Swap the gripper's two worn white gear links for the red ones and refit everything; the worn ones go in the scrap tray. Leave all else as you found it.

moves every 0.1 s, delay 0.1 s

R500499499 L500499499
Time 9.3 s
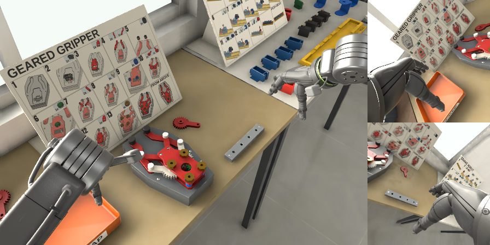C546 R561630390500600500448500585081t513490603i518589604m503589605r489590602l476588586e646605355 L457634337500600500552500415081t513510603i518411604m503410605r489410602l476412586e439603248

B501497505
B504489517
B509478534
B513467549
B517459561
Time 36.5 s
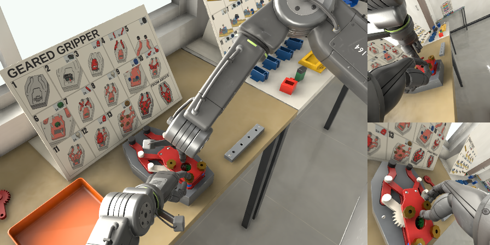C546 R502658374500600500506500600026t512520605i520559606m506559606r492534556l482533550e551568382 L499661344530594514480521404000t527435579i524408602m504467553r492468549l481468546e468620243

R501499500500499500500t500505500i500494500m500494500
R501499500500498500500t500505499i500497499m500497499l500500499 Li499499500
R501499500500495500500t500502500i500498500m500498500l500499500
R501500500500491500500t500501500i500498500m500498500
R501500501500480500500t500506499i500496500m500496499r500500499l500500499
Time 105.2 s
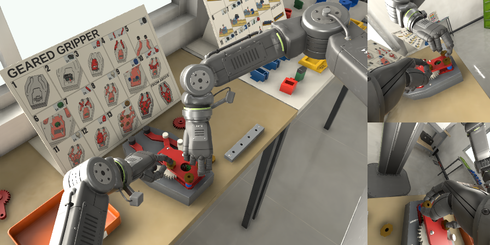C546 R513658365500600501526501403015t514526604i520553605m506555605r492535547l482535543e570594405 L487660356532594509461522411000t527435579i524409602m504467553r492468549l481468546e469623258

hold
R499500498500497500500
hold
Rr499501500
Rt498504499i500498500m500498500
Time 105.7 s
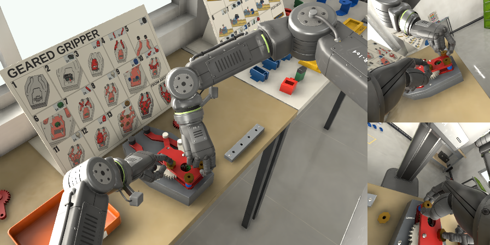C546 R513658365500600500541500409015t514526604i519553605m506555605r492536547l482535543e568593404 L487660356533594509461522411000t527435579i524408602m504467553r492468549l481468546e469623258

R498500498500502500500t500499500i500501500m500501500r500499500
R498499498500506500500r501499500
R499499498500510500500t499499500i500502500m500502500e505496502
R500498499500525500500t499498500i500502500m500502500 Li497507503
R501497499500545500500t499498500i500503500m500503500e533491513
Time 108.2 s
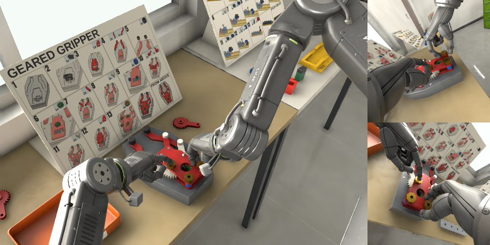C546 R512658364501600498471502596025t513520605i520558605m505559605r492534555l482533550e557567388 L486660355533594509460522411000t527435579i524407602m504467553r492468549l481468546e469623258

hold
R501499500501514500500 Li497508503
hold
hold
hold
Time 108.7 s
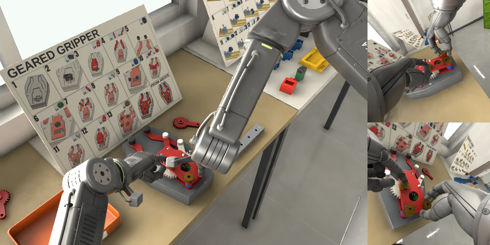C546 R512658364500600500500500600026t513520605i520558605m505559605r492534555l482532550e552563379 L487660355533594509460522411000t527435579i524408602m504467553r492468549l481468546e469623258

R501499500500499500500t499505500i500496500m500495500 Li497507502
R501499501500497500500
R501500501500493500500i500496500
R501500500500486500500t500502499i500500499m500499499 Li497508502
R501500500500468500500t501507498i500499500m500498499r500500498l500501498
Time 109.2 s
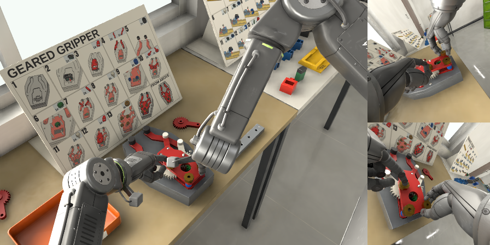C546 R512658364500600500495500600019t512524605i520555605m505555605r492534555l482532550e553563380 L487660355533594509460522411000t527435579i524408602m504467553r492468549l481468546e469623258

R500500500500448500500t501510497i499497499m500496498l501500498e527499526
R501499500500432500500r500500498l501501498e542505541
R501500500499425500500t500509497r500500498l501501498e559525561
R502499500499423500500t499510497i500497499m499495498r500500498e573544569
R502499500499423501500t498510497r500500498l500500498e580558566
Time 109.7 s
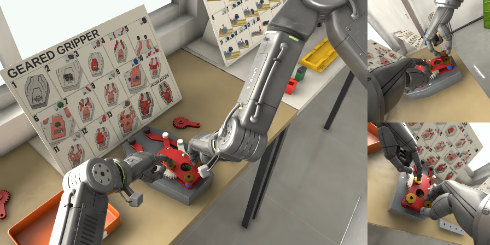C546 R512658364502600499427502569015t514526604i519554604m505555604r492534553l483534547e569567396 L487660355532594509460522411000t527435579i524407601m504467553r492468549l481468546e469623258

R502499502500424502500m500495499r500500498l500500498e577556551
R502500502500426502500r500500498e559539531 Li497508503
R501500502499434502500r500500498l500500498 Li497509503
R499499502498443503500e514496502 Li497508503
R498499502498451503500t498508498r500501498l500501498
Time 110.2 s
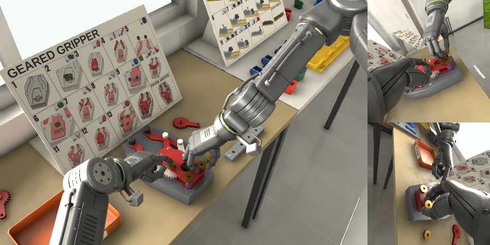C546 R513658364503600501403503474015t514527604i520553604m505555605r492534549l482534544e589579409 L487660355532594509460522411000t527435579i524408602m504467553r492468549l481468546e469623258

R497499502499452502500
R497499502499447501500
R498499501498440501500
R499499500497432500500t495509497r500501499e472541500
R499499500497427500500
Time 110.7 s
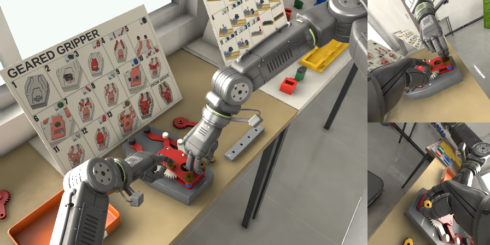C546 R513658365501600503445503416015t515526604i520554604m506554605r492535548l482535543e586591411 L487660355532594509461522411000t527435579i524408602m504467553r492468549l481468546e469623258

R498499499497423500500e447520485 Li498508502
R498499498497426500500e442502478
R498499498498446500500
R498499498499469500500
hold
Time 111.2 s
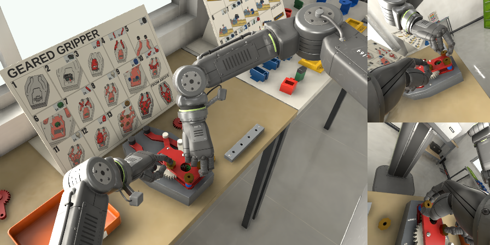C546 R513658365500600500537500407015t514526604i520554604m506555605r492536547l482535543e569594405 L487660355533594509460522411000t527435579i524408602m504467553r492468549l481468546e469623258

hold
Li498507502
hold
R499499498500501499500t497504499i500498500m500497499
R499499498500503499500t499500500i500499500m500499500
R499499498500505500500t500499500i500501500m500501500e501497500 Li498506503
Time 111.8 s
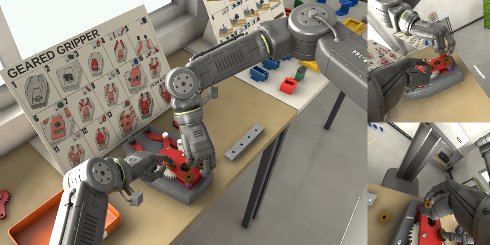C546 R513658365500600500541500409016t514526604i520554605m506555605r492536547l482535543e568593404 L487660355533594509461522411000t527435579i524408602m504467553r492468549l481468546e469623258

R499499499500509500500t500499500i500502500m500502500e505497502
R499498499500522500500t499498500i500503500m500503500
R500498500500543500500e530491512 Li497505502
R501498500500561500500i500502500 Li497506502
R502497500500572501500t499499500i499500500r500500501l500500501e548478513
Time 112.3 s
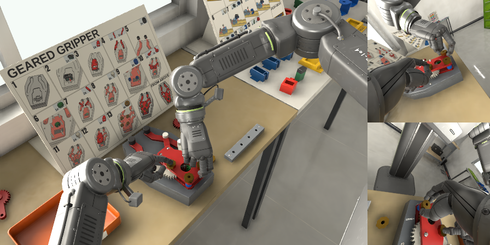C546 R512657365501600502502502400022t514523604i520557605m506558605r492536547l482535543e576590407 L486660355533594509461522411000t527435579i525407602m504467553r492468549l481468546e469623258

R502497499499573501500t499498500i500500501l500499502
R501497499499568501500r500498505l500499502e531468501
R499498498499561502500i500501500r500499503l500499504
R499498498498551502500r500500503 Li498506501
R501498498498540501500r500500502l501499503e486444474
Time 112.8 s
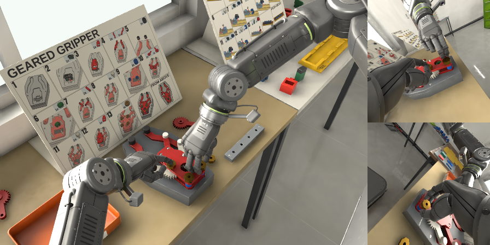C546 R512657365501600502426502433024t513521604i520558605m506558605r492535551l482534546e586575407 L487660355533594509461522411000t527435579i524408602m504467553r492468549l481468546e469623258

R503498497498532500500l501499502e494473487
R503499497499528500500r500500502l500500501 Li497507502
R501499499500528500500l500500501e515533518
R499499500500531501500t500499500r500500502l500500501e514544520
R499499501501544501500 Li497508502
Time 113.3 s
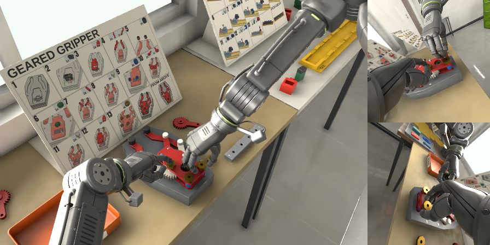C546 R513657364502600500403502475025t513521604i520558605m506558605r492535554l482533549e588575407 L487660355532594509460522411000t527435579i524408601m504467553r492468549l481468546e469623258

R500500501501559501500l500500501
R499499501501570501500r500499501e462519495 Li497508503
R499499500501576502500e441495479 Li497507503
R499500499501577501500e426466458
R500501499502578500500e421448438
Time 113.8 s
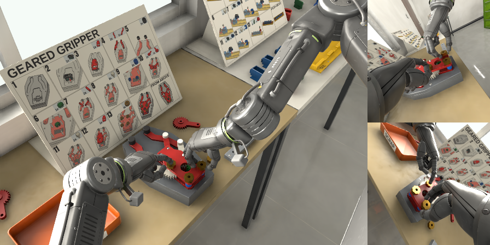C546 R513657365501600498415502553026t513520604i520558605m506558605r492534556l482533550e574580404 L487660355532594509460522411000t527435579i524408602m504467553r492468549l481468546e469623258

R500500500503578499500e426441423
R500499501503575499500e440451423
R501498501503555500500
hold
R501499500
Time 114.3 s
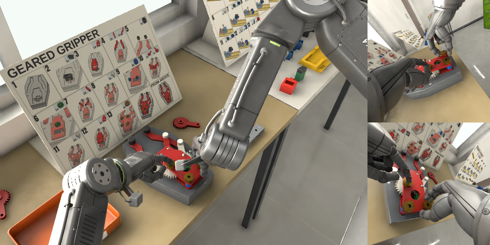C546 R512657364500600499494501600026t513520604i520558605m506558605r492534556l482533550e553564381 L486660355533594509460522411000t527435579i524407602m504467553r492468549l481468546e469623258

hold
Li497508502
hold
Rt500505500i500496500m500495500
R501500500500498500500e500498498 Li497508503
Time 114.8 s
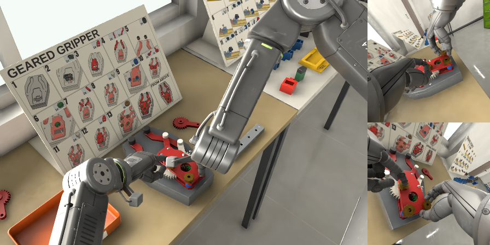C546 R512657364500600500500500600024t513521604i520557605m506557605r492534556l482533550e552563380 L487660355533594509460522411000t527435579i524407602m504467553r492468549l481468546e469623258

R501500500500495500500i500496500e501497498 Li497509503
R501499500500492500500i500501500m499499499
R500499500500478500500t500506498i500499499m499497498r500500498l500500499
R500499500500458500500t501511497i499496499m499495498l501500498e520496519
R501500501500439500500t500510497m500495498r500500497e534500534
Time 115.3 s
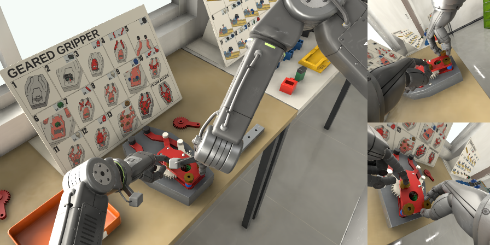C546 R512657364500600500478500598017t513525604i520554605m505555605r492534554l482533549e554562381 L487660355533594509460522411000t527435579i524407602m504467553r492468549l481468546e469623258

R502500500499428500500t500510497i500496499m500494498l501500498e550515553
R502500499499423500500r500500498l500500498e567535567 Li498509503
R502499499499422501500t498510497r500500498l500500498e579552570
R502499501500423501500r500500498l500500498e579559559
R502499502500426502500r500500498e569551542
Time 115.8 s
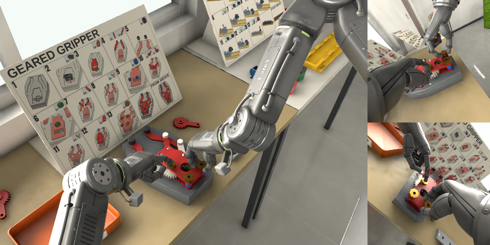C546 R512658364503600499409503542015t514526604i520553604m505554605r492534551l482533546e578574404 L486660355532594509461522411000t527435579i525408602m504467553r492468549l481468546e469623258

R502499502499430502500r500500498l500501498e546526521
R500499502499439502500 Li497508502
R499498502498447503500t497507498m501493498r499501498e508496500
R497498502499452503500
R497499502498449502500
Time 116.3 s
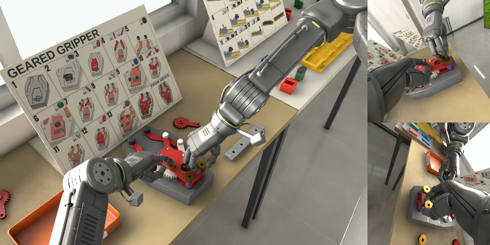C546 R513658364502600501411503455015t514527604i520553604m505555605r492534549l482534544e589579409 L487660355533594509461522411000t527435579i524408602m504467553r492468549l481468546e469623258

R498499501498444501500t497508497r500501499l500501499
R499499500498436500500e479541503
R499499500497430500500
R498499499497425500500e453524489
R498499499497423500500e443510481
